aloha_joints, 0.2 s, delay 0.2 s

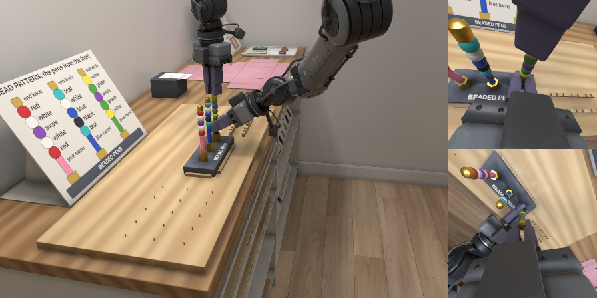R joints 54 23 -96 98 -73 -35 103, 323 -75 187, 0 0 -100, 85 -53 0, 13. L joints -8 -7 -63 55 51 -4 20, 322 -75 85, 84 -13 -53, -15 -99 0, 10. Torso joints 745. Base. Camera 65 935 502, 21 -88 -42, -98 -21 -4
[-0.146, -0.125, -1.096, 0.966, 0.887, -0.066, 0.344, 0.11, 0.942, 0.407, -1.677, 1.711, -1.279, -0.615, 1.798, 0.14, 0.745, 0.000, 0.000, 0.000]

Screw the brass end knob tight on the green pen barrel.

[-0.147, -0.126, -1.097, 0.966, 0.888, -0.065, 0.342, 0.00, 0.875, 0.413, -1.588, 1.702, -1.330, -0.666, 2.624, 0.09, 0.746, 0.000, 0.000, 0.000]
